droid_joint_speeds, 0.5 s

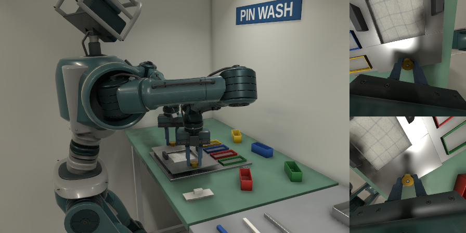R joints 98 37 -115 129 -98 70 24, 317 -120 48, 0 0 -100, 93 -37 0, 29. L joints 88 37 -104 127 79 -78 -23, 319 103 47, 0 -1 -100, -91 42 0, 28. Torso joints 406. Base. Camera -78 -988 484, 34 90 -27, 93 -36 -4

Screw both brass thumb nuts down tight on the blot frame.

[-0.04, 0.02, 0.05, 0.01, -0.02, 0.05, 1.08, 1.00, 0.05, -0.02, -0.04, 0.00, 0.04, 0.05, -1.05, 1.00, -0.002, 0.000, 0.000, 0.000]
